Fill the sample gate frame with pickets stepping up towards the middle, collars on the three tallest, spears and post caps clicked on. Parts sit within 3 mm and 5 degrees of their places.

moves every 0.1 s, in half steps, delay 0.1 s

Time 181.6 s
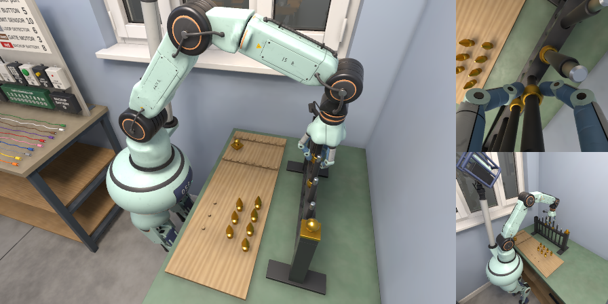C542 R556627381499599510595504470023t500480646i517509646m483510646e477542403

Rt500497500i503502500m497502500
Rt500496500m497502500
Ri502501500
Ri503501500
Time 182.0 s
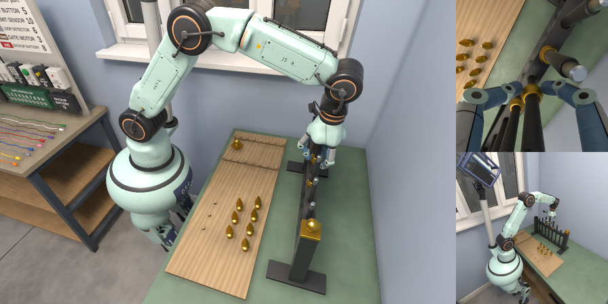C542 R556627381499599510595504470029t500477646i520511647m480511646e477542403

Ri502501500m499501500
Ri502501500m499501500
Rt500499500
hold
Rm499500500
hold
R500498500
R500488500
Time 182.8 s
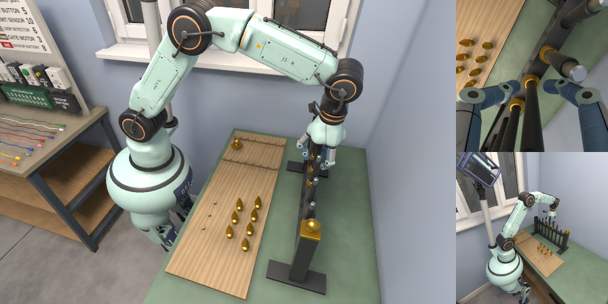C542 R556627381499599510595504470035t500474646i522512647m478513646e477542403

R500476500
R500458500
R500442500
R500432500
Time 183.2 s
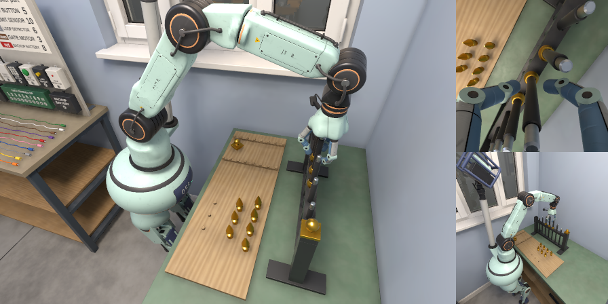C542 R556620381499599510595504470035t500474646i523512647m478513646e476541403

R497430499
R491430500497500499500
R478440506497498499500
R455470514
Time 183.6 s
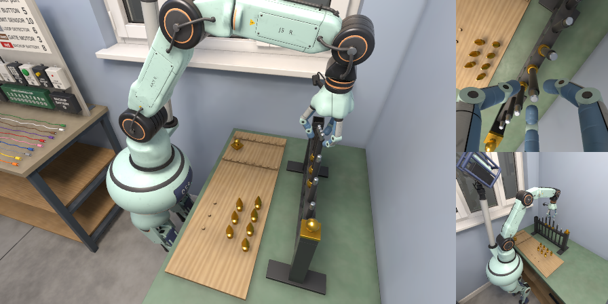C542 R554605381499600509595503470035t500474646i523512647m478513646e473538404

R435510519498498501500
R429558517
R433596513498500504500
R442614508498502504500
